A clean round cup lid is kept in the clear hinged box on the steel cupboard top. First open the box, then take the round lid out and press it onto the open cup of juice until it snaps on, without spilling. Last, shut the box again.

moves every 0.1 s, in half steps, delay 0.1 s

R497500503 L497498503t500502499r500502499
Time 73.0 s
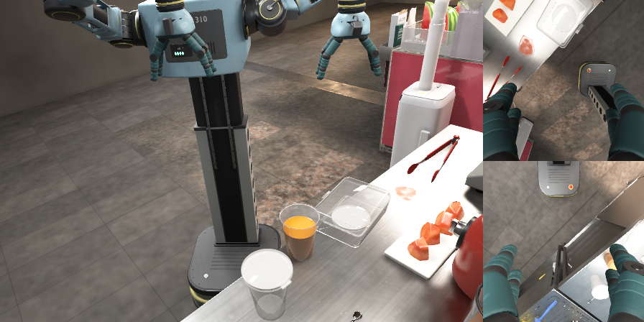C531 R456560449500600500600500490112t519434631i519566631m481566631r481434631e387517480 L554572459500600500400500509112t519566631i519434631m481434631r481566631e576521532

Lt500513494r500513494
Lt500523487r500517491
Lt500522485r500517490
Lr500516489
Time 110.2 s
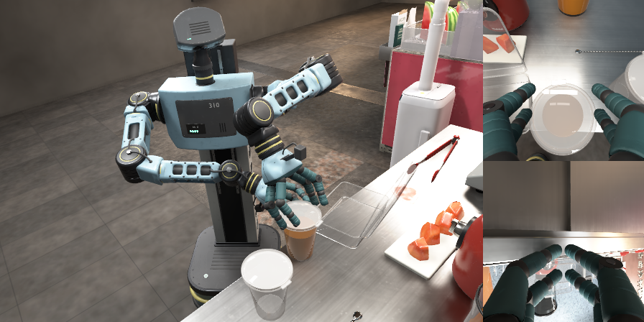C531 R522656435586531459543500590002t519491631i519509631m481510631r481491631e400633474 L516621390540579453424500435069t519543631i519458631m481450630r481550630e540580477

Lm500517500r500485500
L497510501m500518501r500483501
L497512501m500520501r500482501
L497516501m500521501r500481501
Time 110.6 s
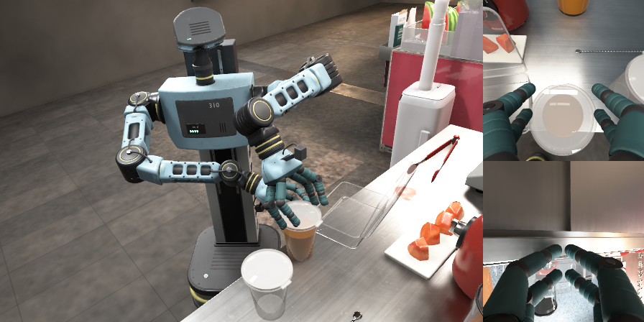C531 R522656435586531459543500590002t519491631i519509631m481510631r481491631e400633474 L516621390540579453424500435069t519543631i519458631m481450630r481550630e540580477

L497518501m500522501r500480501
L497518501m500524500r500479500
Lm500525500r500477500
Lm500527500r500476500
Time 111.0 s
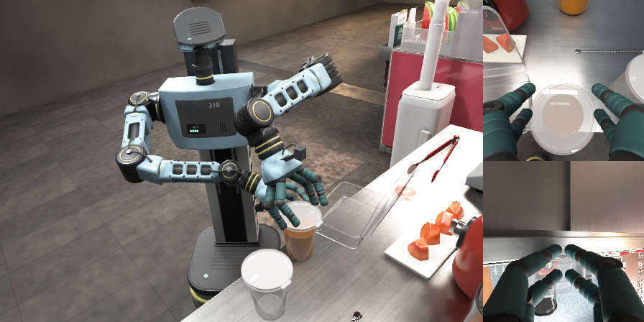C531 R522656435586531459543500590002t519491631i519509631m481510631r481491631e400633474 L516622390540579453424500435069t519543631i519458631m481450630r481549630e540580477

Lm500528500r500475500
Lm500529500r500474500
Lm500530499r500473499
L498516499t500507500i500492500m500524501r500479501
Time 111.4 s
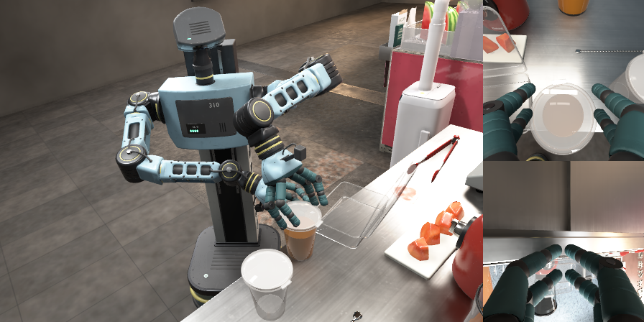C531 R522656435586531459543500590002t519491631i519509631m481510631r481491631e400633474 L516622390540579453424500435069t519543631i519458631m481450630r481549630e540580477

L498506499t500514500i500485500m500517504r500486504
L500494500i500487500m500516504r500488504e501504498
L502472501m500515504r500489504e499498502
R501498498 L510450501500498500500m500513503r500490503e501496504
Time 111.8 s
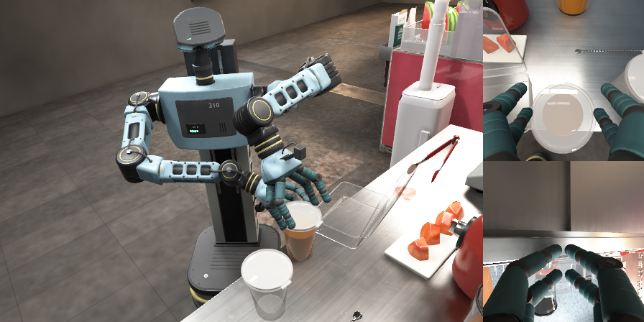C531 R522656435586531459543500590002t519491631i519509631m481510631r481491631e400633474 L516621390540579454424500435094t519555631i519445631m481450633r481549633e540580477

R508492496498506499500 L536432505501496503500m500511502r500492502e508492509
R516486495498510499500 L563424512504492506500m500501500r500501500
R523482493498516499500 L593426518508488509500m500487497r500512497
R527480488501518498500 L610430517511484510500m500484497r500514497
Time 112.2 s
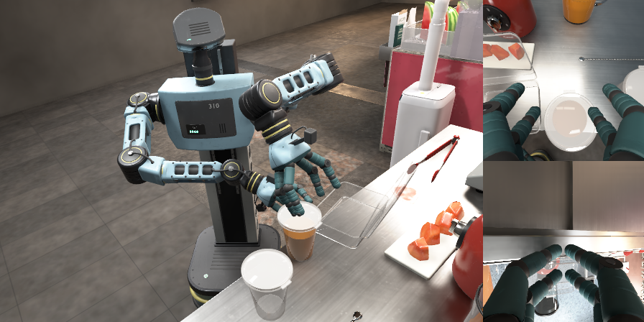C531 R523655434585531457545500589002t519491631i519509631m481510631r481491631e402634474 L522611391539581456426500433097t519557631i519444631m481459635r481544635e541579478

R527480488501518498500 L619438516511484510500m500486497r500511497
R525480487501518498500 L620446514510486509500
R521482488500516500500 L622462513506490506500e523506507
R518486489500512500500 L623476511505492504500e525514506
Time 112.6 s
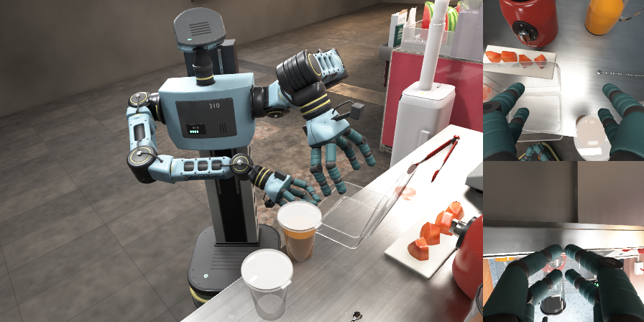C531 R528652432580531449554500584002t519491631i519509631m481510631r481491631e408635476 L541602393537585464431499427097t519557631i519444631m481444632r481556631e545578482

R516490490498508499500 L625492505e528520505
R513494492498506499500 L621504502
R511496493 L612516499
R508496494 L598524496
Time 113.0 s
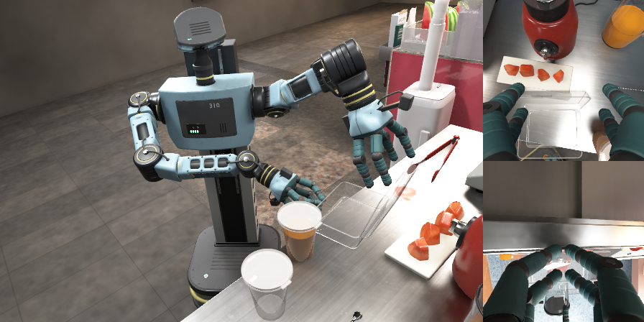C531 R531651430578531445558500582002t519491631i519509631m481510631r481491631e413635477 L561601394537587467433500426097t519557631i519444631m481443631r481557631e550580483

L578536492
L559548488
L541556484
L530558485
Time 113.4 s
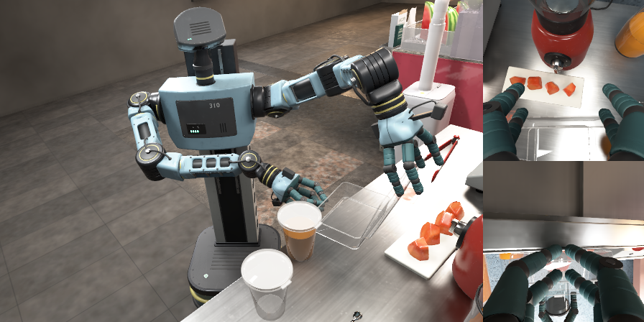C531 R532651429577531445558500581002t519491631i519509631m481510631r481491631e414635477 L574607392537587467433500425097t519557631i519444631m481443631r481557631e553583483

L518544489
hold
hold
hold
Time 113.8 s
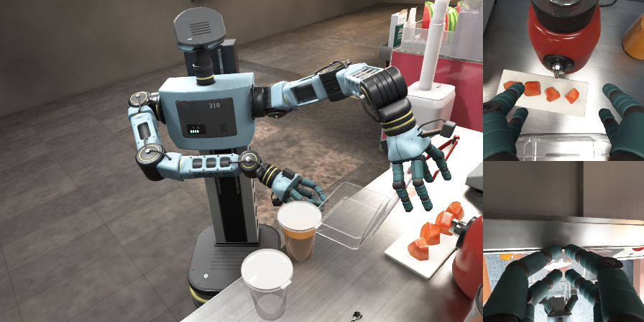C531 R532651429577531445558500581002t519491631i519509631m481510631r481491631e414635477 L578614390537587467433500425097t519557631i519444631m481443631r481557631e554586482

hold
hold
R499500502 L488496511
L479494518
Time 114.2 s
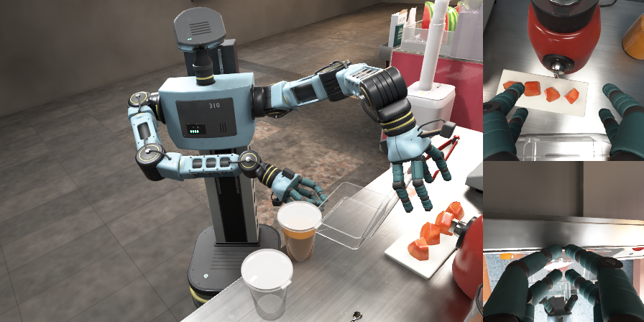C531 R532651429577531445558500581002t519491631i519509631m481510631r481491631e414635477 L578614390538586467433500425097t519557631i519444631m481443631r481557631e554586483

L470490528
L464486534e520500521
L455482542
L448482548
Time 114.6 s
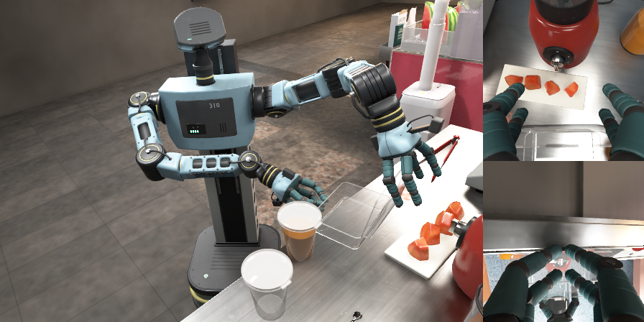C531 R532651429577531445558500581002t519491631i519509631m481510631r481491631e415635477 L573612394538586466433500425097t519557631i519444631m481443631r481557631e557585486

L440484556
L433488564
L425500570
L421512573
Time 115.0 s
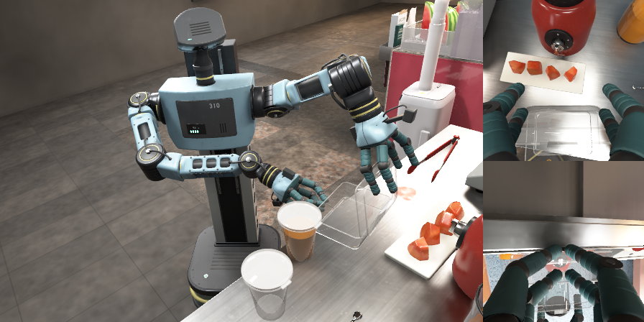C531 R532651429577531445558500581002t519491631i519509631m481510631r481491631e415635477 L564610402538586466433500425097t519557631i519444631m481443631r481557631e561585491

L422530571e525514525
L426544566e525522519
L435558559
L446566550
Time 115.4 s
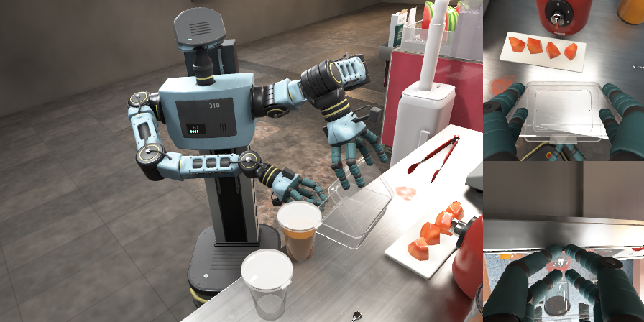C531 R532651429577531445558500581002t519491631i519509631m481510631r481491631e415635477 L552615413538586466433500425097t519557631i519444631m481443631r481557631e566586496

L457568541
L467564531
L476556522
L484548516
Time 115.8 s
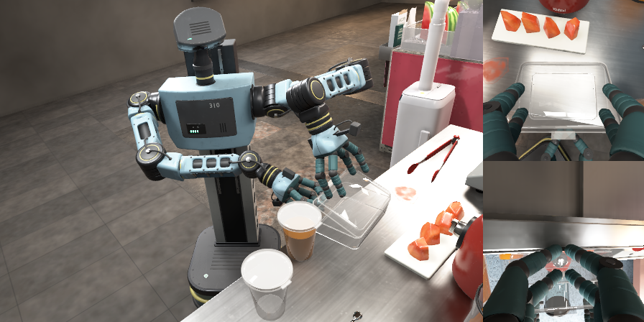C531 R532651429577531445558500581002t519491631i519509631m481510631r481491631e415635477 L545625418538586466433500425097t519557631i519444631m481443631r481557631e569590498

L490532511
L494518506
hold
hold
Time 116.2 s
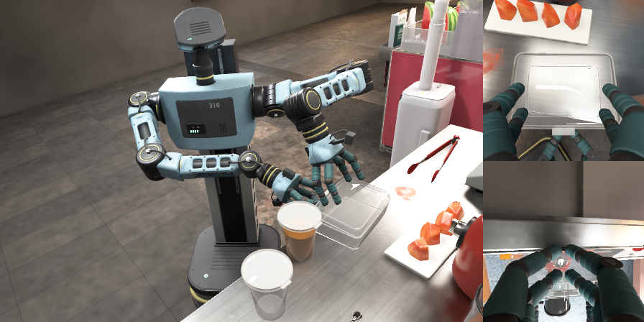C531 R532651429577531445558500581002t519491631i519509631m481510631r481491631e415635477 L544631420538586466433500425097t519557631i519444631m481443631r481557631e569592498

hold
hold
L499502504
L499506504
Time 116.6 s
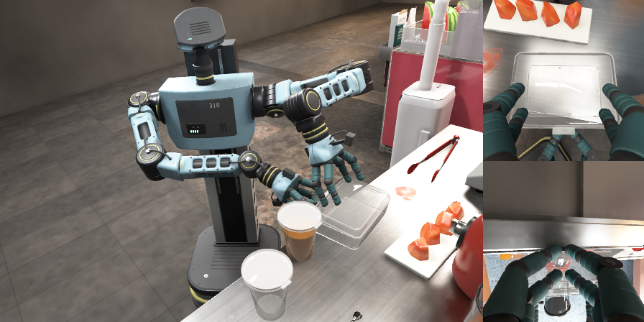C531 R532651429577531445558500581002t519491631i519509631m481510631r481491631e415635477 L544631420537586467433500425097t519557631i519444631m481443631r481557631e569592498

L499510504
L497512503
L497516501
L497518501
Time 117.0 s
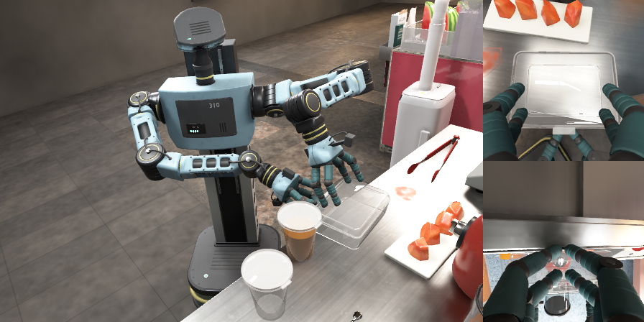C531 R532651429577530445558500581002t519491631i519509631m481510631r481491631e415635477 L544632420538586466433500425097t519557631i519444631m481443631r481557631e570592498

L499518502
hold
L500510500500498500500
hold
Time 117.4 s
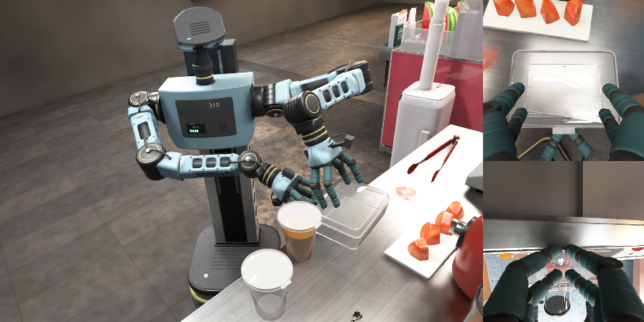C531 R532651429577530445558500581002t519491631i519509631m481510631r481491631e415635477 L543633420537586466433500425097t519557631i519444631m481442631r481557631e570592498

Lm500501500
hold
R489498507t500488500i500512500m500512500r500488500 L499500502t500509500i500490500m500491500r500511500
R472498520t500476500i500524500m500524500r500476500 L499482502m500490500r500513500
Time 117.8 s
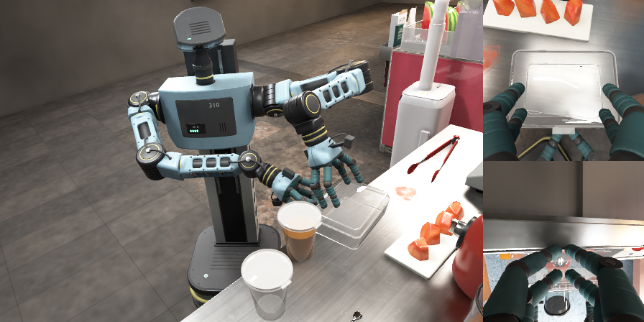C531 R532651429577530445558500581003t519490631i519510631m481510631r481490631e415635477 L543633420537587466433500425097t519557631i519443631m481442631r481557631e570592498

R451498533t500468500i500534500m500534500r500466500 L496454505t500507500m500489500r500513499e494490498
R430498540t500463500i500539500m500538500r500461500 L487418513m500495500r500506499e490478499
R412496543t500465499i500536500m500534500r500465500 L478392522m500500501r500499500e484466499
R400498543t500476499i500526499m500526499r500474499 L472378527m500502500r500496500e477456499
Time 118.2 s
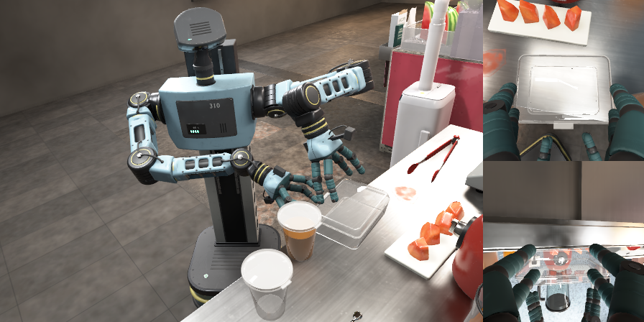C531 R524651433577531444558500581078t519452632i519546633m481546632r481454632e408637476 L543626421537587467434500425112t519566631i519434631m481431631r481570630e569591498

R394500541 L470372526500500500500e470442503
R393500539 L470370526r500498500e460426512
R409498533 L475390524m500501500e461428517
R440498522 L484428518
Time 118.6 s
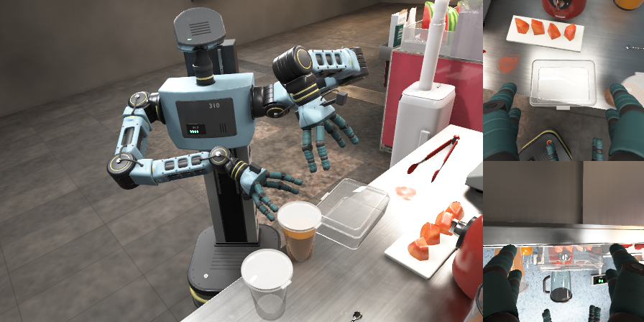C531 R508651439577530444558500581112t519434631i519566631m481566631r481434631e391640476 L538606424537587467434500425112t519566631i519434631m481434631r481566631e565583499

hold
L499490504
hold
L497498501
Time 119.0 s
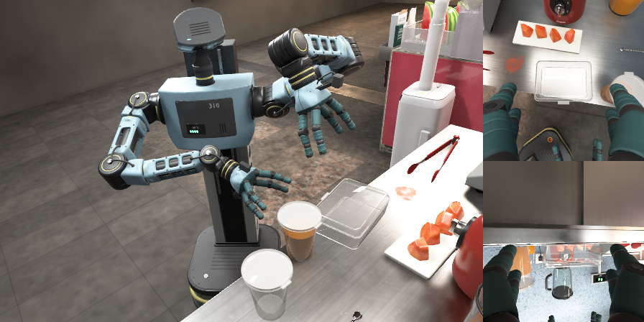C531 R503651441577531445558500581112t519434631i519566631m481566631r481434631e384640477 L537600426537587467434500425112t519566631i519434631m481434631r481566631e562577501

hold
hold
hold
R497500501 L497498503
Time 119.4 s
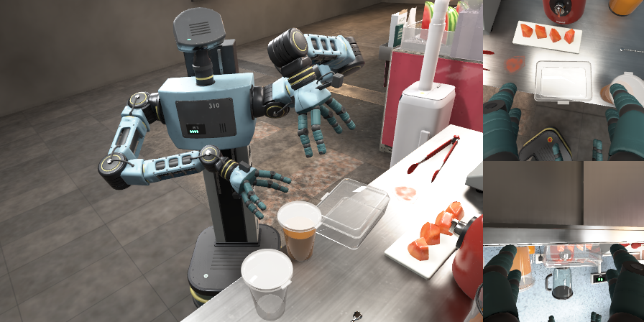C531 R503651441577530445558500581112t519434631i519566631m481566631r481434631e384640477 L537599426537587467434500425112t519566631i519434631m481434631r481566631e561576501

hold
hold
hold
hold
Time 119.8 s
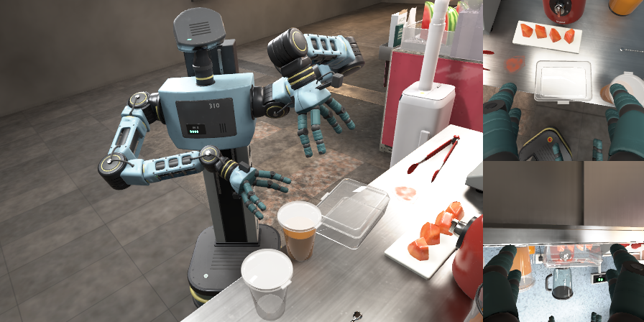C531 R503651441577531445558500581112t519434631i519566631m481566631r481434631e384640477 L537599426537587467434500425112t519566631i519434631m481434631r481566631e561576501

hold
hold
hold
hold
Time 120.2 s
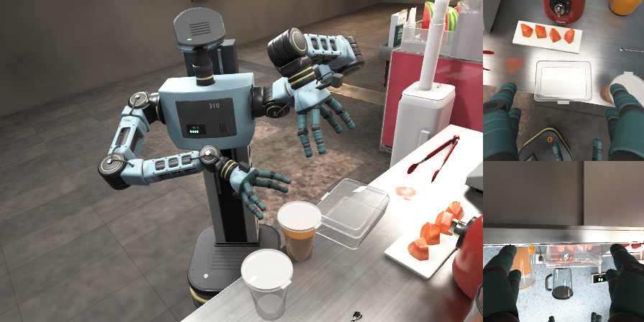C531 R503651441577531445558500581112t519434631i519566631m481566631r481434631e384640477 L537599426537587467434500425112t519566631i519434631m481434631r481566631e561576501

hold
hold
hold
hold
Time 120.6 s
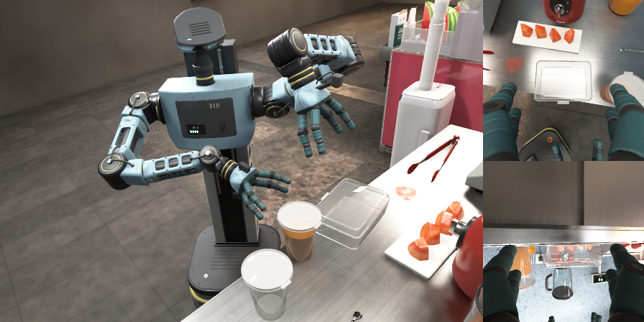C531 R503651441577531445558500581112t519434631i519566631m481566631r481434631e384640477 L537599426537587467434500425112t519566631i519434631m481434631r481566631e561576501

hold
hold
hold
hold
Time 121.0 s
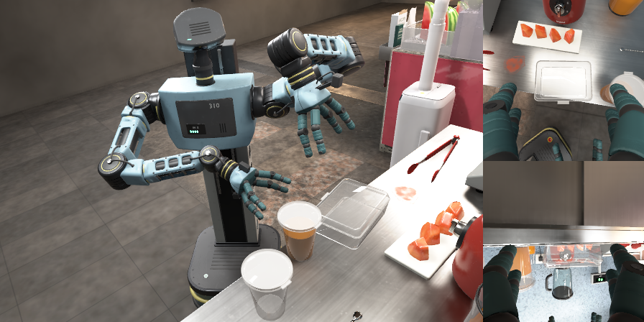C531 R503651441577531445558500581112t519434631i519566631m481566631r481434631e384640477 L537599426537587467434500425112t519566631i519434631m481434631r481566631e561576501

done
